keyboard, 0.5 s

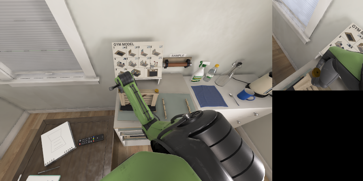R -114 559 449, -1 100 1, -43 -1 90, 19, tips 14 24 125, 15 70 125, 7 45 75, -10 41 68. Base. Head -33 52. Camera 791, 0 79 62, 100 0 0

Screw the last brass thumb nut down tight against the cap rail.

> x14 thumb -16 11 -1 index 15 -11 -1
